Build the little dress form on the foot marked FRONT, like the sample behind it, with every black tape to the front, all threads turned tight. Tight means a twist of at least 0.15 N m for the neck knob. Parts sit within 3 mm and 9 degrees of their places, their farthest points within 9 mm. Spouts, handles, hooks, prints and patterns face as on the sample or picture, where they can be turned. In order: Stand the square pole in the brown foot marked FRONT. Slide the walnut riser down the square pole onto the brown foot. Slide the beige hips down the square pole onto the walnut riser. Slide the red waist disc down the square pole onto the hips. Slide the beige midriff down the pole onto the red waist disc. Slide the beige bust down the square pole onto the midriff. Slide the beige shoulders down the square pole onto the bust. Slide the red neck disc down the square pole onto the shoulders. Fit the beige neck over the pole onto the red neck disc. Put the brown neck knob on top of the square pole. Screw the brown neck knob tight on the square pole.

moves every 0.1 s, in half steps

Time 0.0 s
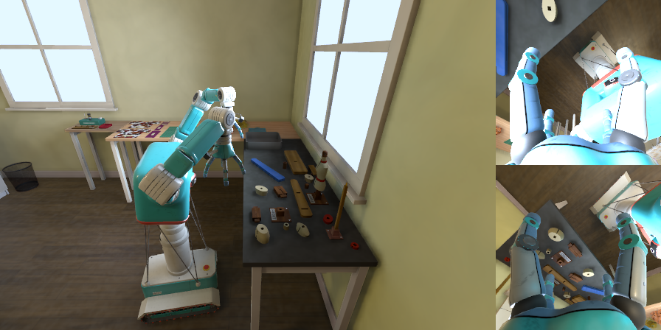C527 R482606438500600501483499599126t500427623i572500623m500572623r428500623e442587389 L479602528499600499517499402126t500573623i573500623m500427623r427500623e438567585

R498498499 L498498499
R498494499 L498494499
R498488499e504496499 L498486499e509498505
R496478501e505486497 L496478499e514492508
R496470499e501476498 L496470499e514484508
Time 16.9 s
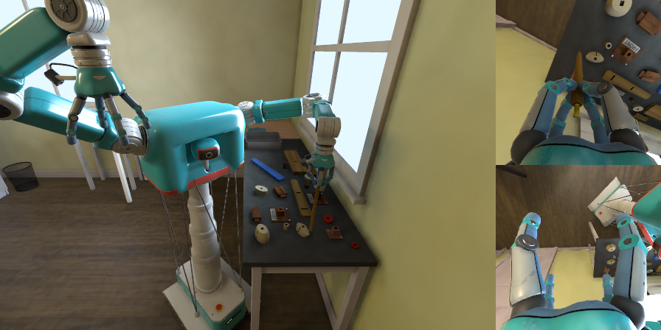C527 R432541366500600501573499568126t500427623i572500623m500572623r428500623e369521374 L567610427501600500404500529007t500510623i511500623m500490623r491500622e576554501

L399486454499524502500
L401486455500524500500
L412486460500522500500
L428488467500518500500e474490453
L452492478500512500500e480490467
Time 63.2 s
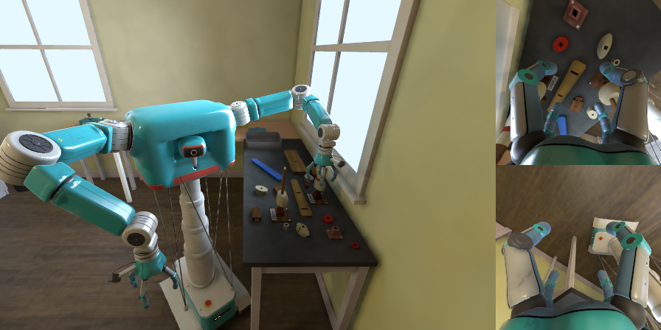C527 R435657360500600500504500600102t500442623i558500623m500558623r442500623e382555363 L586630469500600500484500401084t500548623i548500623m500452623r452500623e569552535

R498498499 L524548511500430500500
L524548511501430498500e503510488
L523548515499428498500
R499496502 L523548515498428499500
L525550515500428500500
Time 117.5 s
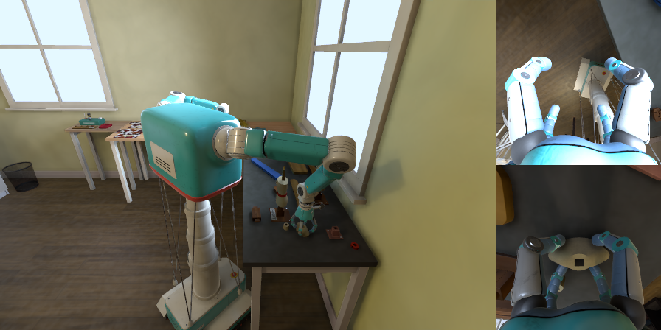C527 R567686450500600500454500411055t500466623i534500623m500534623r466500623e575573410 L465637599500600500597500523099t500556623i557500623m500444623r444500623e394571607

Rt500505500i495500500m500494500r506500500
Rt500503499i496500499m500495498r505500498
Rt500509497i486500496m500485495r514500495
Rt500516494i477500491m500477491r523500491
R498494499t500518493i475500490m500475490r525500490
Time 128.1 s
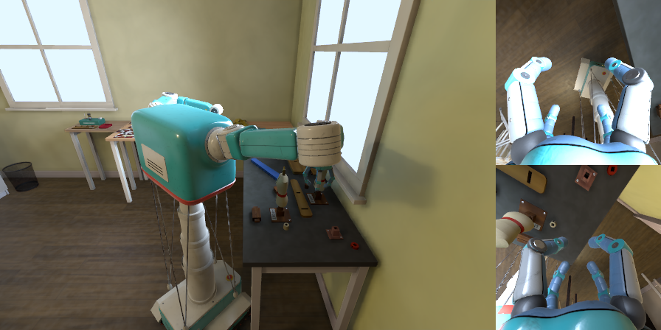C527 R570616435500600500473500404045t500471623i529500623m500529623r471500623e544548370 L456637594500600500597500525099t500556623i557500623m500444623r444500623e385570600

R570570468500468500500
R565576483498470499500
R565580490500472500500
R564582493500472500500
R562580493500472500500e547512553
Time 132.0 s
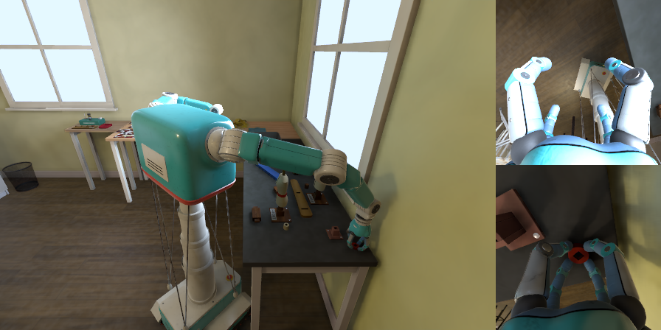C527 R619687427500600500542500409030t500479624i520500624m500522624r479500623e569583409 L456637594500600500597500525099t500556623i557500623m500444623r444500623e385570600

Rt500513493i480500489m500480490r519500490
R498494499t500517491i475500485m500475486r524500487
R498470499i476500486
R496442499
R480422498500502500500i477500487
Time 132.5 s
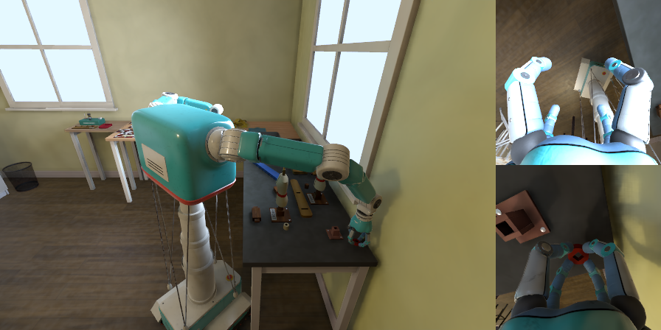C527 R619681427500600500542500409026t500481622i518500623m500521623r480500622e570578407 L456637594500600500597500525099t500556623i557500623m500444623r444500623e385570600

R460412501500506500500
R447408504500510500500
R438410505500510500500e473420449
R436412507499510502500e467428449
R435414510499512502500
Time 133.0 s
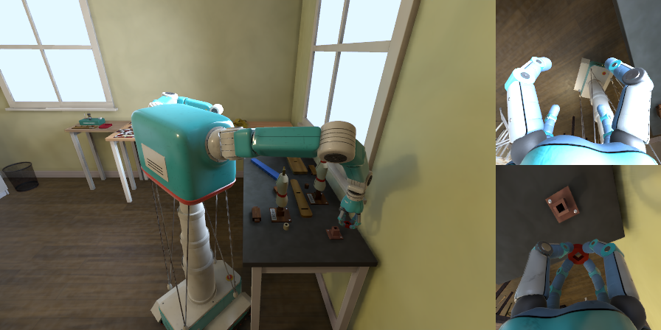C527 R604656428500600500534500406026t500481622i518500623m500521623r480500622e563556393 L456637594500600500597500525099t500556623i557500623m500444623r444500623e385570600

R432418518500512500500
R430422528500512500500
R429426538500512500500
R430432547499512502500
R433438554499512502500
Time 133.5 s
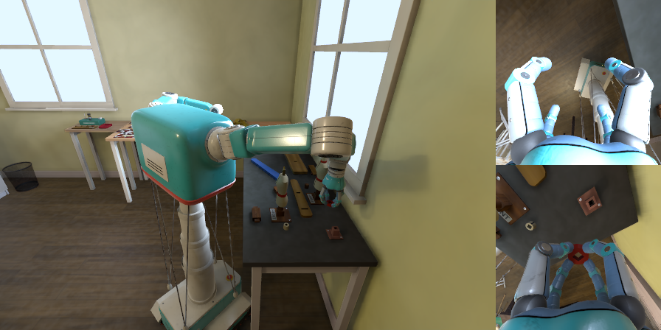C527 R585636438500600500523500403026t500481622i518500623m500521623r480500622e555549382 L456637594500600500597500525099t500556623i557500623m500444623r444500623e385570600

R433444560500512500500
R432448564500512500500
R431448568500510500500
R433448568500510500500
R433450568500512500500e520476547
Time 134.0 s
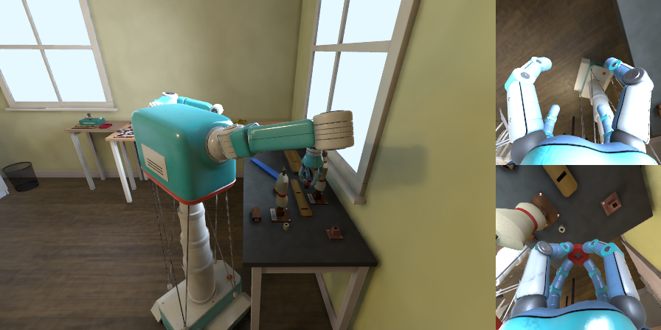C527 R567623456501600500514500401026t500481622i518500623m500521623r480500622e557546387 L456637594500600500597500525099t500556623i557500623m500444623r444500623e385570600

R433450568499512502500
R431448568500512500500
R431448566502512501500t500515493i477501487m499476487r524501487
R436450565502510501500i477501487m499476487r524501487
R445458555500508500500i477501487m499476487r524501487e507468562
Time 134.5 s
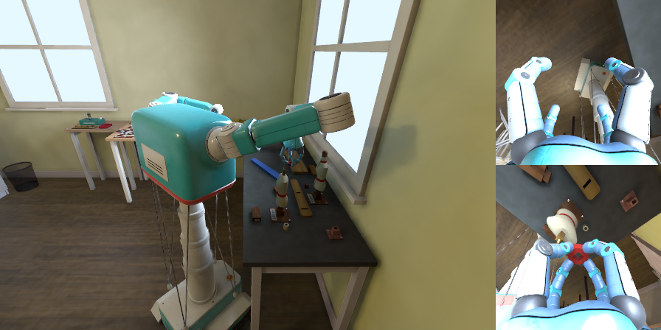C527 R550610474501600500503500400026t500481622i518500623m500521623r480500622e562538403 L456637594500600500597500525099t500556623i557500623m500444623r444500623e385570600

R457468540500506500500i477501487m498476487r524501487e500472550
R477482521i477501487m498476487r524501487
R492492506501502502500i477501487m498476487r524501487
Ri477501487m498476487r524501487
Ri477501487m498476487r524501487
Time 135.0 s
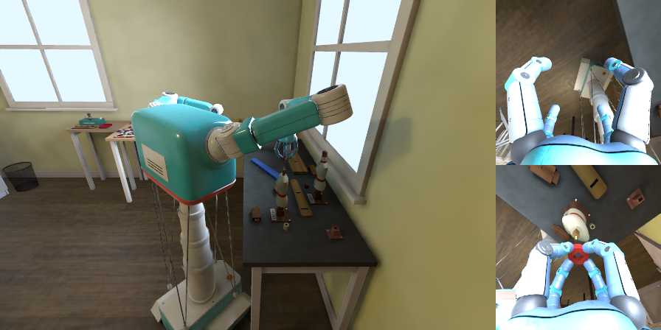C527 R546607478500600500501500400026t500481622i518500623m500521623r480500622e562535410 L456637594500600500597500525099t500556623i557500623m500444623r444500623e385570600

Ri477501487m498475487r524501487
Ri477501487m498475487r524501487
Ri477501487m498475487r524501487
Ri477501487m498476487r524501487
Ri477501487m498476487r524501487
Ri477501487m498476486r524501486
R498502499i477501487m498475486r524501486
R498522501i477501487m498476486r524501486
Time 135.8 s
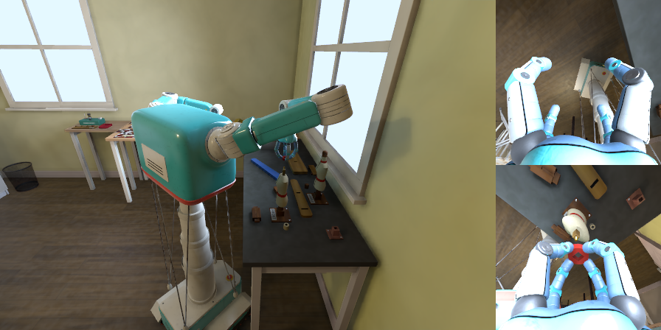C527 R546608478500600500501500400026t500481622i518500623m500521623r480500622e562535410 L456637594500600500597500525099t500556623i557500623m500444623r444500623e385570600

R496542505i477501487m498476487r524501487
R496544505498502499500i477501487m498476487r524501487
R497536503i478501487m498476487r524501487
R498528499i478501488m498476487r524501487
R499522498i478501488m498476487r524501487
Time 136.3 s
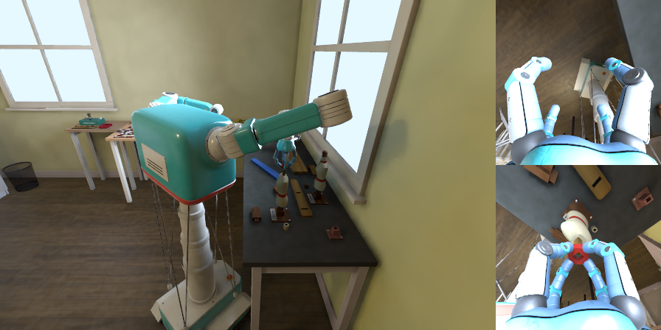C527 R545618479500600499500499400026t500481622i518500623m500521623r480500622e565538414 L456637594500600500597500525099t500556623i557500623m500444623r444500623e385570600

R499518498i477501488m497476487r524501487
R498516499i477501487m497476487r524501487
R498518499i477502487m497476487r524501487
R500518500i477502487m497476487r524502487
R500518500i477502487m497476487r524502487
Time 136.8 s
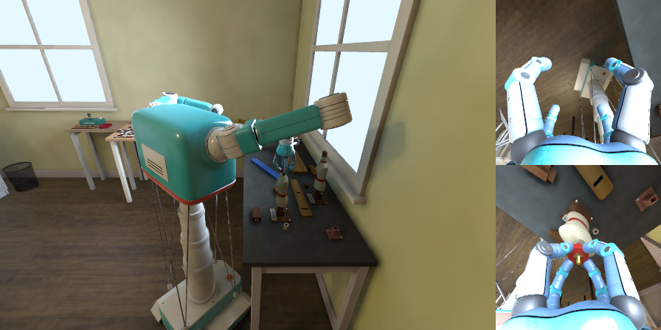C527 R545623479500600499500499400026t500481622i518500623m500521623r480500622e566541416 L456637594500600500597500525099t500556623i557500623m500444623r444500623e385570600

R501520498501500498500i477502487m497476487r524502487
R499522498i477502487m497476487r524502487
R498520499i477502487m497476487r524502487e503504511
R498512499i477502487m497476487r524502487
Ri477502487m497476487r524502487
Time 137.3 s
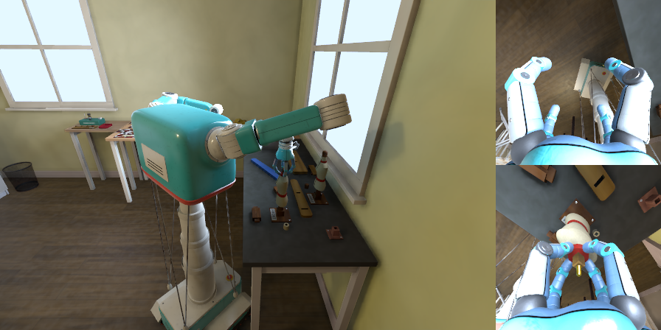C527 R545628479500600500500500400026t500481622i518500623m500521623r480500622e567542418 L456637594500600500597500525099t500556623i557500623m500444623r444500623e385570600

Ri477502487m497476487r524502487
Ri477502487m497476487r524502487
Ri477502487m497476487r524502487
Ri478502487m497476487r524502487
Ri478502487m497476487r524502487
Ri478502487m497476487r524502487
R501502498t500511495i483501491m498481491r519501491
Rt500504499i494501498m499493498r507501498
R501500498t500499500i501500500m500501500r499500500
Rt500498500i502500500m500502500r498500500
R501500498t500497500i503500500m500503500r497500500
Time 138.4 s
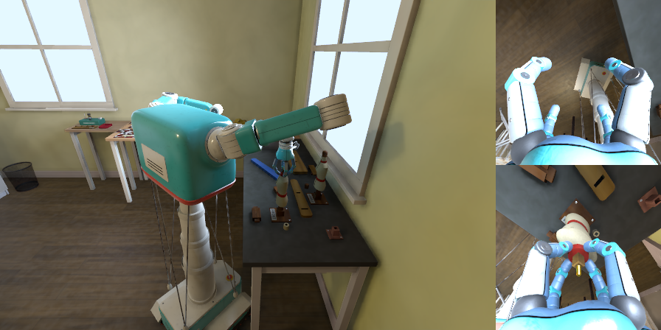C527 R545628479500600499500499400030t500479623i520500623m500523623r478500623e567542418 L456637594500600500597500525099t500556623i557500623m500444623r444500623e385570600

Rt500496500i504500500m500504500r496500500
Rt500495500i507500500m500505500r495500500
Rt500496500m500503500
Rm500501500r498500500
hold
Rt500499500
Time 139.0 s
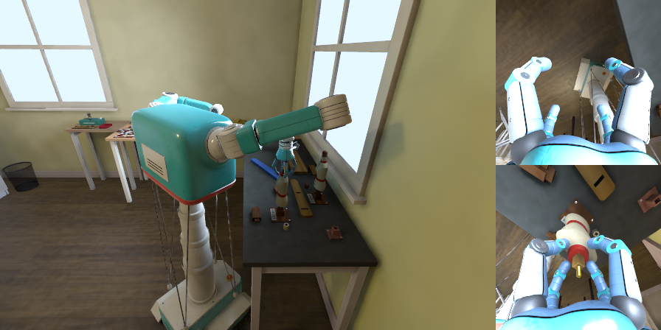C527 R545628479500600499500499400040t500474623i527500623m500527623r473500623e567542418 L456637594500600500597500525099t500556623i557500623m500444623r444500623e385570600

R498492499t500501500i499500500m500499500
R499466498t500504499i493500498m500494498r506500498
R502436499t500500501i499500500m500499500r500500501
R518420501500502500500t500499500r500500501
R542424506500506500500
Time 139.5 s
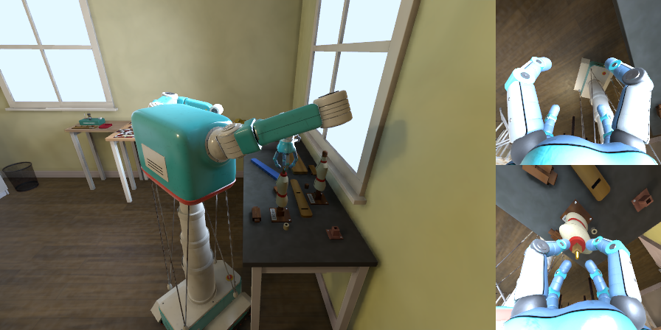C527 R547617479501600499499499400037t500474623i525500623m500525623r474500623e565538414 L456637594500600500597500525099t500556623i557500623m500444623r444500623e385570600

R573456508499512502500
R595494504499516502500e500506492
R591536489500518500500
R572564473501520498500
R546584457501520498500
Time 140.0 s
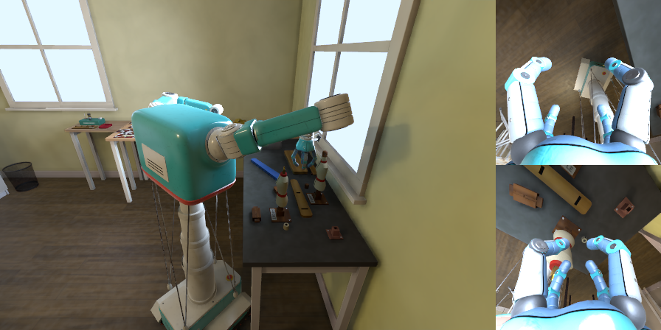C527 R568620478500600499485499401039t500474623i526500623m500526623r474500623e565541410 L456637594500600500597500525099t500556623i557500623m500444623r444500623e385570600

R525592449502518499500
R512596445502516501500
R505596445500516500500e505528483
R494596448501516498500
R482596453501516498500
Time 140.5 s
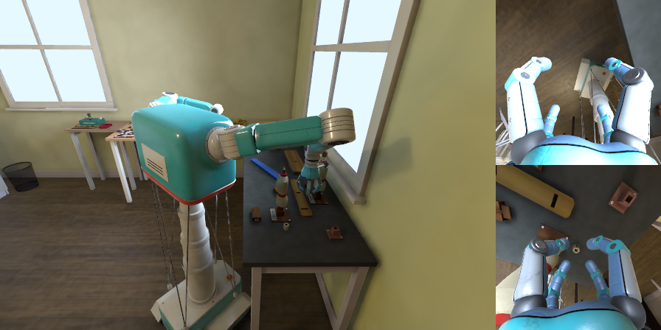C527 R571646464500600500469500405039t500474623i526500623m500526623r474500623e567550405 L456637594500600500597500525099t500556623i557500623m500444623r444500623e385570600

R464592458500516500500
R447586466501516498500
R430578476501516498500
R421568484502516499500
R429554488502514501500
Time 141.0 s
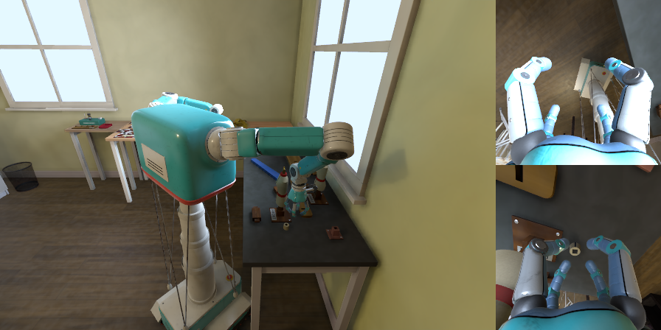C527 R556668456500600500456500410039t500474623i526500623m500526623r474500623e570562408 L456637594500600500597500525099t500556623i557500623m500444623r444500623e385570600

R446540491500510500500
R470520496501506498500e504522516
hold
hold
hold
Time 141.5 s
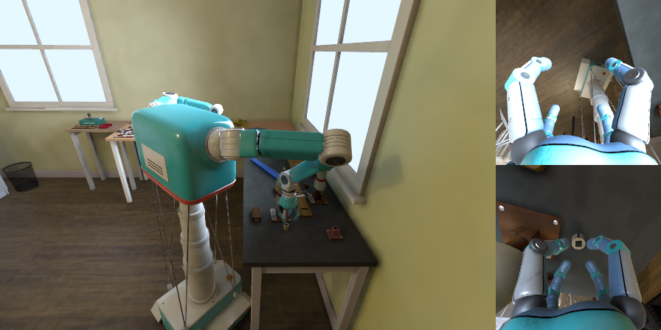C527 R549674455500600500451500413039t500474623i526500623m500526623r474500623e571567410 L456637594500600500597500525099t500556623i557500623m500444623r444500623e385570600

R501498498
hold
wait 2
R497522497
R494546498
R494554498
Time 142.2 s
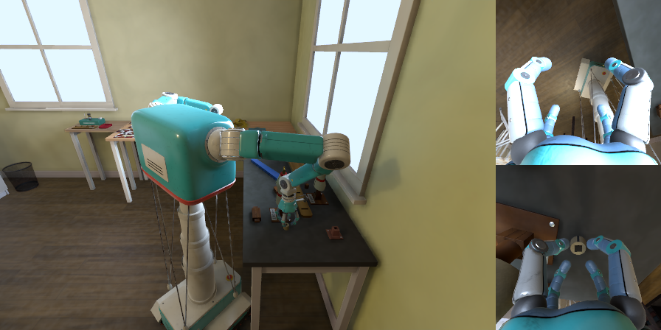C527 R548679455500600500451500413039t500474623i526500623m500526623r474500623e571571412 L456637594500600500597500525099t500556623i557500623m500444623r444500623e385570600

R498546499
R500528500
hold
hold
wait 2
Rt500504500i495500500m500496500r506500500
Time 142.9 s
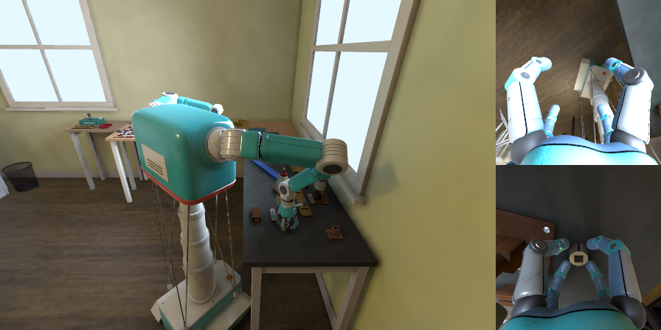C527 R548686455500600500451500413039t500474623i526500623m500526623r474500623e571577414 L456637594500600500597500525099t500556623i557500623m500444623r444500623e385570600

hold
Rt500504500i495500500m500495500r506500499
Rt500504500i495500500m500495500r506500499
Rt500504500i495500500m500495500r506500500
Rt500504500i495500500m500495500
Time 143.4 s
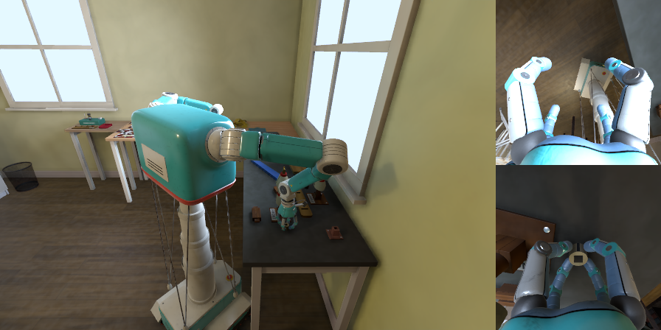C527 R548686455500600500451500413027t500480623i520500624m500520623r481500623e571577414 L456637594500600500597500525099t500556623i557500623m500444623r444500623e385570600

Rt500504500i499500500m500495500r499500500
Rt500501500i497500499m500499500r503500499
Rt500506497i488500494m500490495r512500494
Rt500512494i479500489m500481490r521500489
Rt500517491i474500485m500476486r526500485
Rm500478487r524500486
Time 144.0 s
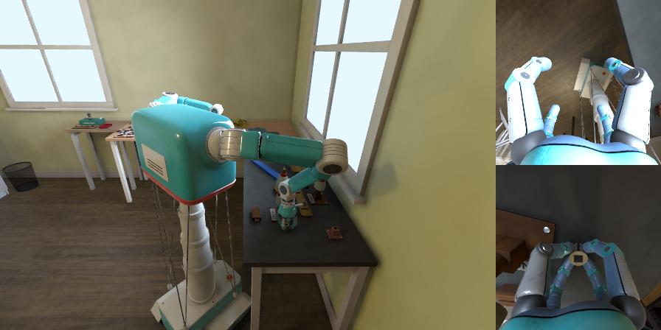C527 R548686455500600500451500413021t500482623i518500623m500516623r484500623e571577414 L456637594500600500597500525099t500556623i557500623m500444623r444500623e385570600

R498482499
R501454498500498500500e500464494
R515432500500484500500
R537422502499460502500
R557422504498440501500
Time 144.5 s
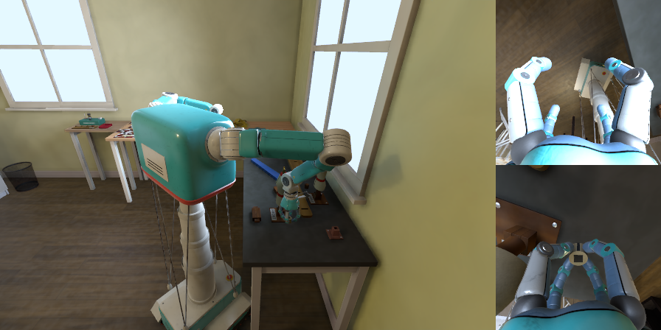C527 R550676455500600500459500409021t500482623i518500623m500516622r484500623e570566411 L456637594500600500597500525099t500556623i557500623m500444623r444500623e385570600

R567428505498430501500
R565432506498426501500e486460469
R555430512498426501500e487466473
R543428517499426502500e488466482
R535424524500424500500e490466491
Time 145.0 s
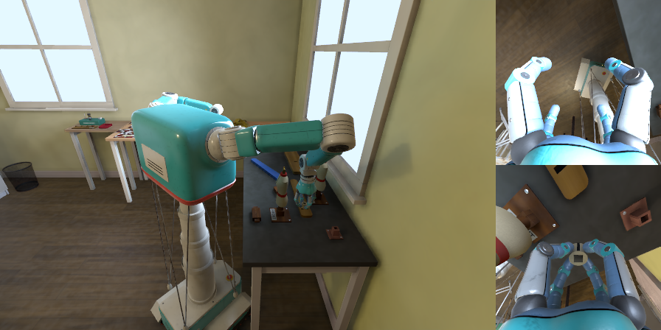C527 R568655458500600500528500404021t500482623i518500623m500516622r484500623e567553404 L456637594500600500597500525099t500556623i557500623m500444623r444500623e385570600

R525422530500424500500
R515420534498424499500
R505416539498424501500
R499414541499424502500t500516491i475499485r523499487
R494414542500426500500
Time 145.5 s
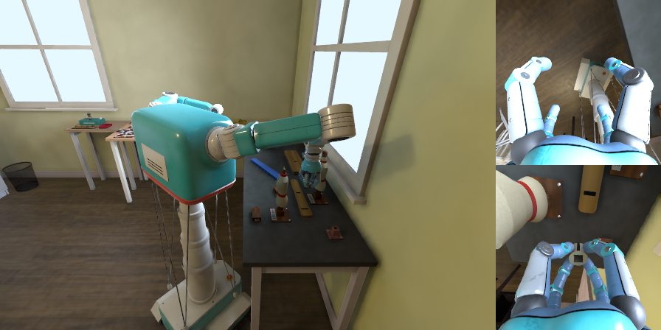C527 R572634468500600500583500445021t500482623i518500623m500516622r484500623e565546404 L456637594500600500597500525099t500556623i557500623m500444623r444500623e385570600

R492416541500426500500e494472519
R485422539498426499500e496472522
R477430535498426499500i475499485m501479487r523499487e496476520
R465442527499426502500i475499485m501479487r522499487e496480515
R453452518499426502500i475499485m501479487r522499487
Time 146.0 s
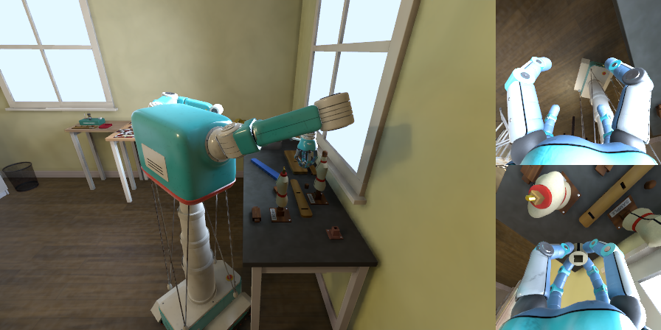C527 R567615478500600500600500510020t500482622i518500623m500516622r484500623e564539409 L456637594500600500597500525099t500556623i557500623m500444623r444500623e385570600

R438466511500426500500i475499485m501479487r522499487
R422482503500426500500i475499485m501479487r522499487
R420494496498434499500i475498485m501479487r522498487
R431498495498446499500i475498485m501479488r522498487
R454498495500464500500i475498485m501479488r522498487
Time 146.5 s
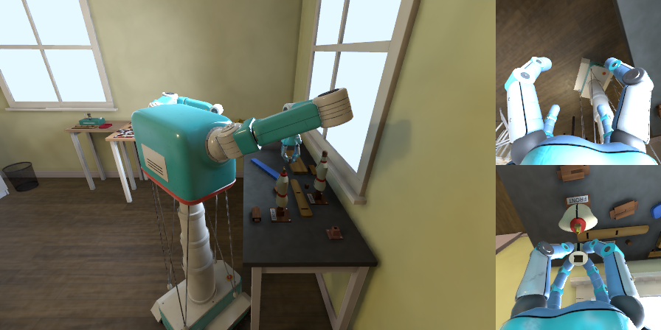C527 R549611479501600500575500566020t500482622i518500623m500516622r484500623e563537411 L456637594500600500597500525099t500556623i557500623m500444623r444500623e385570600

R480498496i475498485m501479488r522498487
Ri475498485m501479488r522498487
R500498500499500502500i475498485m501479488r522498487
R498498499i475498485m501479488r522498487
Ri475498486m501479488r522498488
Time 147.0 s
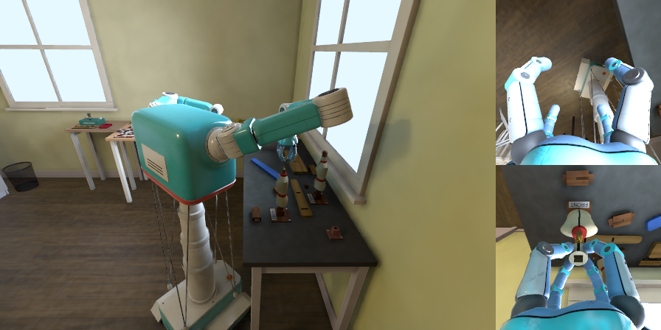C527 R546611479500600500570500572020t500482622i518500623m500516622r484500623e563537411 L456637594500600500597500525099t500556623i557500623m500444623r444500623e385570600

Ri475498486m501479488r522498488
Ri475498486m502479488r522498488
Ri475498485m502479488r522498487
Ri475498485m502479488r522498487
Ri475498485m502479488r522498487
R498506499i475498486m502479488r522498488
R495524503501502504500i475498486m502479488r522498488e504504509
R495532503500502506500i475498485m502479487r522498487e505506510
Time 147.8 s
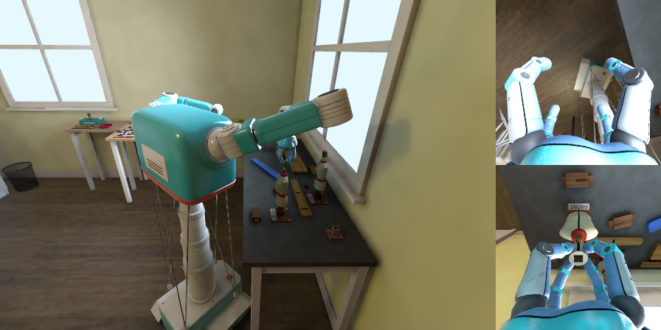C527 R545614479498600500571502571020t500482622i518500623m500516622r484500623e564537412 L456637594500600500597500525099t500556623i557500623m500444623r444500623e385570600

R498526501501500504500i475498485m502479487r522497487
R498522499i475497485m502479487r522497487
R499520498i475497486m502479488r522497488
R498518499i475497486m502479488r522497488
R498518499i475497486m502479488r522497488
